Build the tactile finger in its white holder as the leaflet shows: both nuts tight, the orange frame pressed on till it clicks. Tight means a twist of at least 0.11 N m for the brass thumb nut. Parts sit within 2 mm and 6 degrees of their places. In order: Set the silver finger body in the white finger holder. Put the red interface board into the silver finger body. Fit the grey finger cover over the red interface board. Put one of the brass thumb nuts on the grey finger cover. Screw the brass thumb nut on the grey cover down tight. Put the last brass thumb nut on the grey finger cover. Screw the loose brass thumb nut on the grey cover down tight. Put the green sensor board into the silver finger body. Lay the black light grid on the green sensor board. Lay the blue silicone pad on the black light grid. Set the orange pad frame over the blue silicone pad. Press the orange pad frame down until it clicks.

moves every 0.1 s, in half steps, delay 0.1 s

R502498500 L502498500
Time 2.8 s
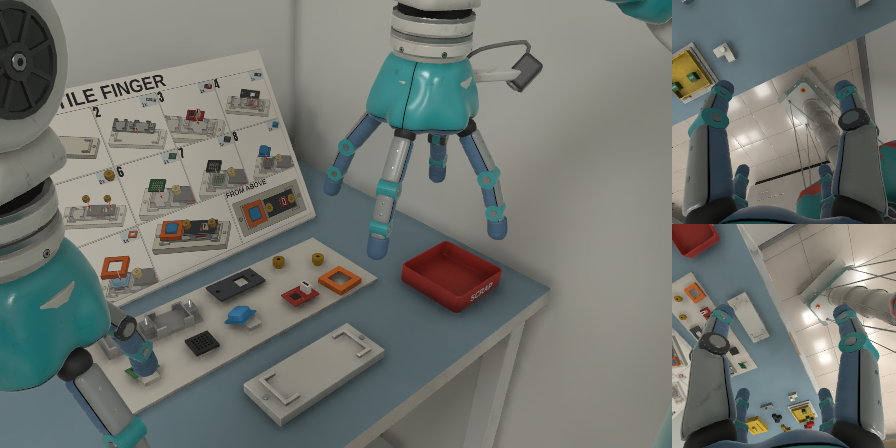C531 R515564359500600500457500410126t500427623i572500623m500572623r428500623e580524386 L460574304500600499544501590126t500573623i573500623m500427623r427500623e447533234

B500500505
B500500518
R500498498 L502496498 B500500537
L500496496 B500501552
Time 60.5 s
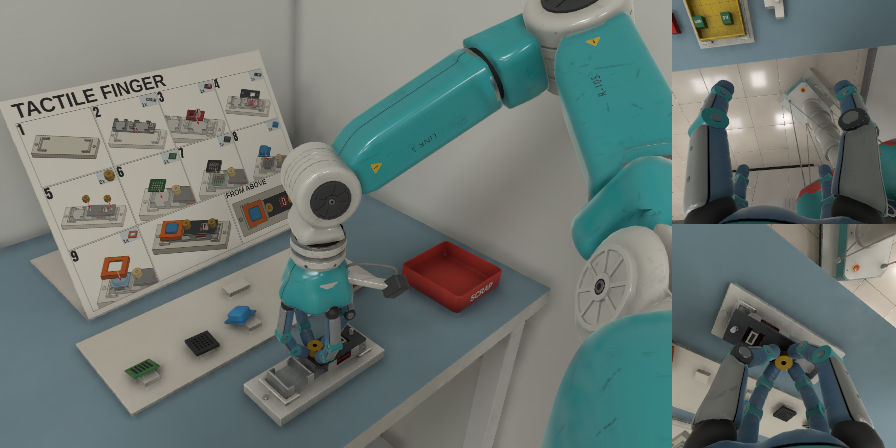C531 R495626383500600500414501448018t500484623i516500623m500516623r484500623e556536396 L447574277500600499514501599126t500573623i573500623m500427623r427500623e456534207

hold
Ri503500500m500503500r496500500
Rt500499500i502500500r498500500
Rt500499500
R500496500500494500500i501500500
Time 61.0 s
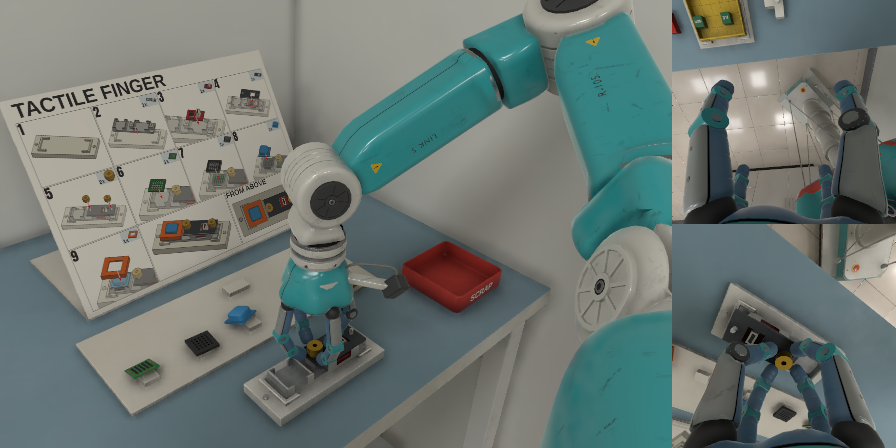C531 R495626383500600500414501448025t500481623i519500623m500519623r480500623e556536396 L447574277500600499514501599126t500573623i573500623m500427623r427500623e456534207

R500496500500458500500
R502498500500418500500
R502498500500400500500
R502498500500396500500
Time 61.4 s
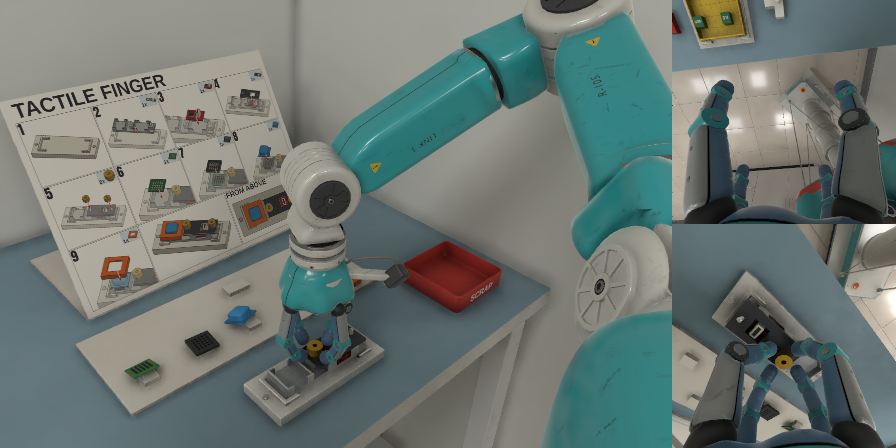C531 R495626383500600500435500424026t500480623i520500623m500520623r480500623e556536396 L447574277500600499514501599126t500573623i573500623m500427623r427500623e456534207

R500496500500396500500
R500496500500396500500
R502498500500396500500
R502498500500394500500
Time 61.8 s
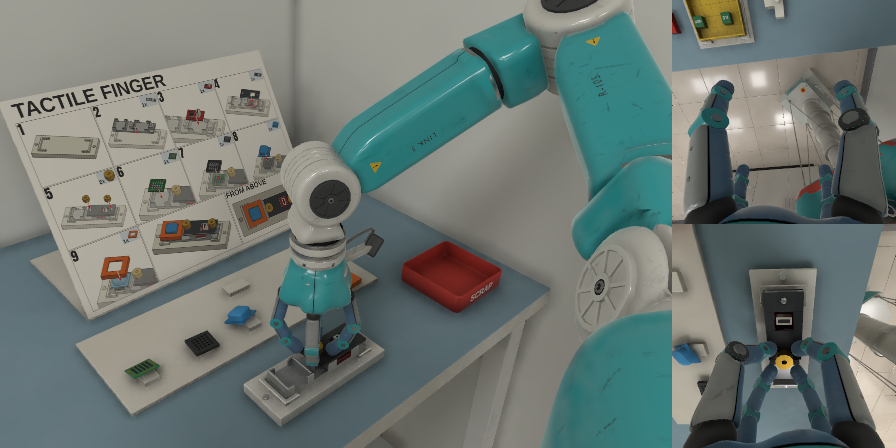C531 R495625383500600500516500401026t500480623i520500623m500520623r480500623e556535396 L447574277500600499514501599126t500573623i573500623m500427623r427500623e456534207

R502498500500394500500
R502498500500396500500
R502498500500396500500
R500496500502396502500
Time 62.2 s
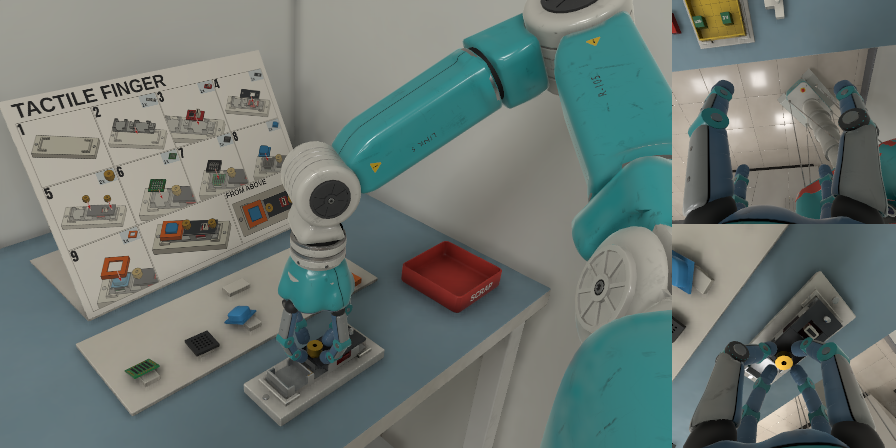C531 R495626383500600500575500434026t500480623i520500623m500520623r480500623e556536396 L447574277500600499514501599126t500573623i573500623m500427623r427500623e456534207

R500498500500396502500
R502498500500396500500
R502498500500394500500
R502498500502394500500
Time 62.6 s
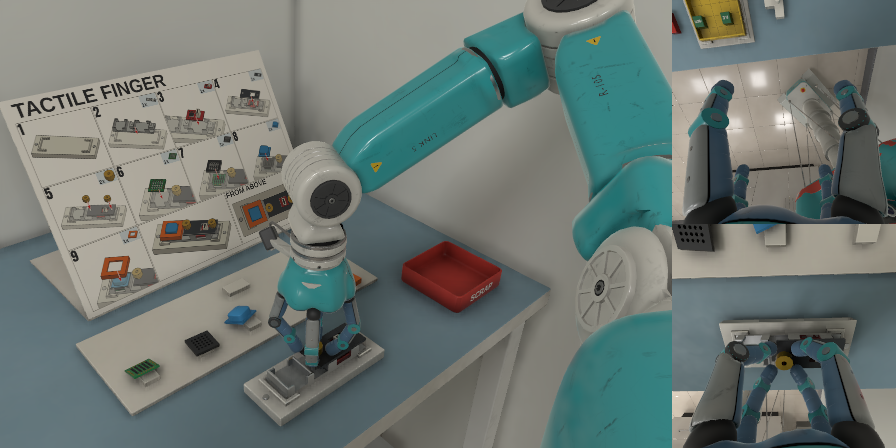C531 R495626383500600500599500515026t500480623i520500623m500520623r480500623e556535395 L447574277500600499514501599126t500573623i573500623m500427623r427500623e456534207

R502498500502396500500
R502498498500396500500
R500496498500396500500
R500496500500394500500
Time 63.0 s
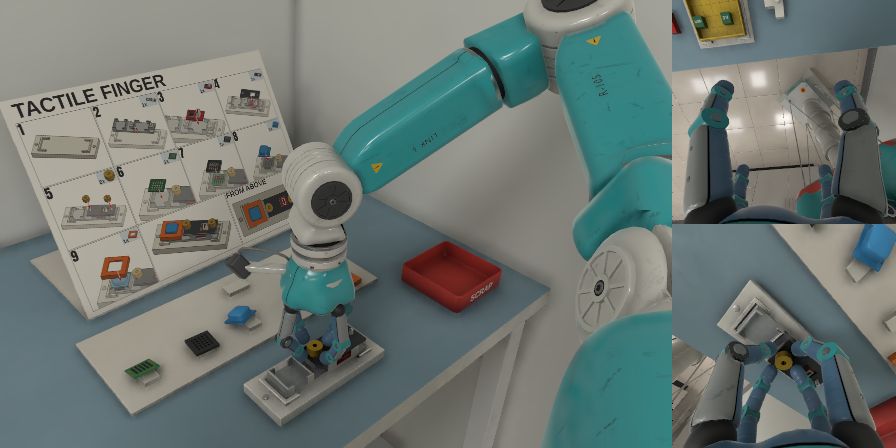C531 R495626383500600500567500574026t500480623i520500623m500520623r480500623e556535395 L447574277500600499514501599126t500573623i573500623m500427623r427500623e456534207

R502498500500396500500
R502498500500396500500
R502498500502396500500
R500498500502396500500
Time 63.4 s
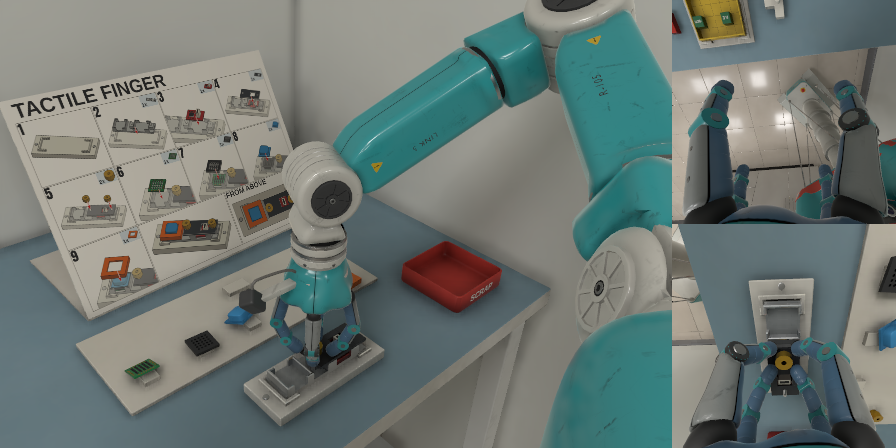C531 R495625383500600500486500599026t500480623i520500623m500520623r480500623e556535395 L447574277500600499514501599126t500573623i573500623m500427623r427500623e456534207

R502498500500394498500
R502498500500394498500
R500496500500394500500
R502496500500396500500
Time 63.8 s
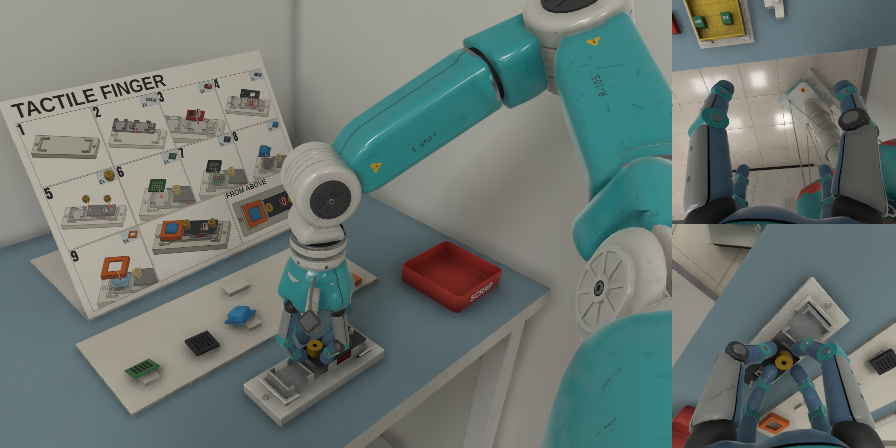C531 R495626383500600500420500560026t500480623i520500623m500520623r480500623e556535396 L447574277500600499514501599126t500573623i573500623m500427623r427500623e456534207

R502498500500396500500
R502498500500404500500
R500498500500438500500
hold
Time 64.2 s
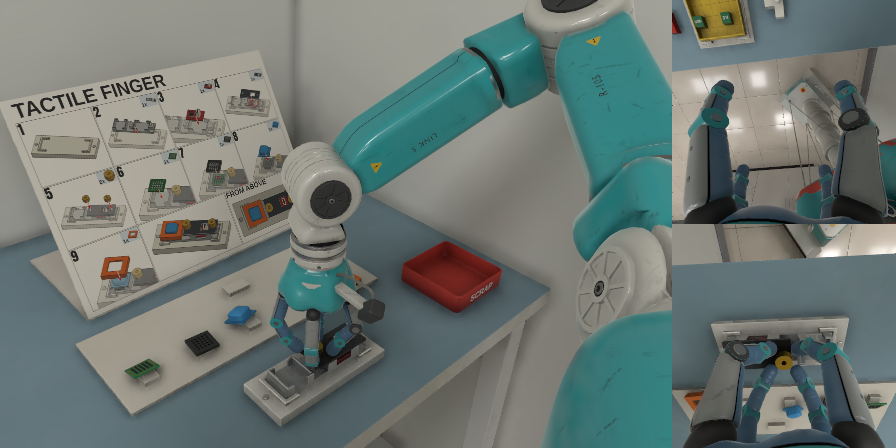C531 R495626383500600500400500498026t500480623i520500623m500520623r480500623e556535396 L447574277500600499514501599126t500573623i573500623m500427623r427500623e456534207

R500498500500496500500
R502496500
hold
hold
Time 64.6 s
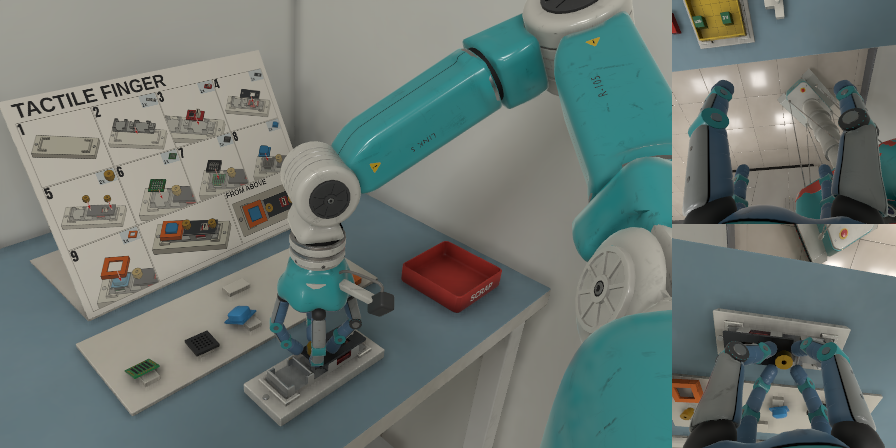C531 R495626383500600500401500488026t500480623i520500623m500520623r480500623e556535396 L447574277500600499514501599126t500573623i573500623m500427623r427500623e456534207

hold
Rt500504500i496500500m500497500r505500499
R502496498502500502500i495500500m500496500
Rt500505500r506500500
Rt500505500i495500500m500496500r504500500
